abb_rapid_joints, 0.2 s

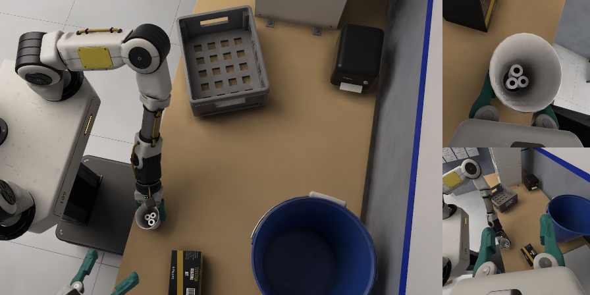R joints 48 6 11 98 -120 -101 -121, 412 -242 522, 28 87 -41, 96 -23 16, 72. L joints 14 71 35 121 140 19 -44, 339 -86 41, 12 -70 -70, -98 -17 0, 53. Torso joints 811. Camera 631 -226 1273, -11 29 -95, 97 22 -4
T_ROB_R: MoveAbsJ [48.4,6.2,11.5,98.0,-120.0,-100.9,-120.9], vmax, fine, tool0;
T_ROB_R: g_MoveTo 72.0;
T_ROB_L: MoveAbsJ [13.8,71.3,35.1,120.9,139.7,19.3,-43.7], vmax, fine, tool0;
T_ROB_L: g_MoveTo 52.8;
Set_torso [810.7];

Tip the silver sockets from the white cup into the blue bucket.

T_ROB_L: g_MoveTo 57.8;
